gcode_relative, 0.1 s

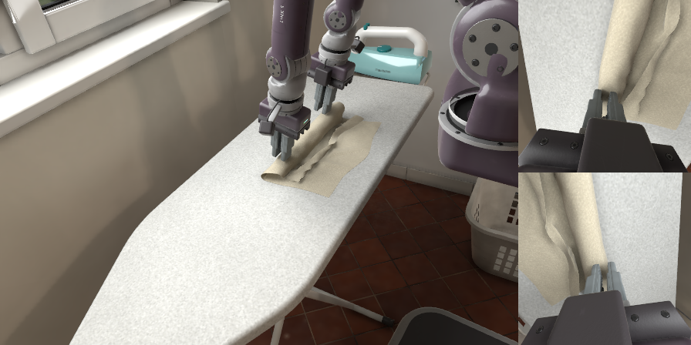R 469 -84 937, 21 6 -98, 98 1 21, 12. L 462 103 922, 20 -4 -98, -98 -2 -20, 12. Base. Camera -9 702 1445, 54 -59 -60, -79 -60 -12

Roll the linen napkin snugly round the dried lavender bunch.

T1 G91 G1 X-3.8 Y-0.2 Z-0.5 A0.0 B0.0 C0.0 S11.8
T2 G91 G1 X-3.8 Y-0.5 Z-0.4
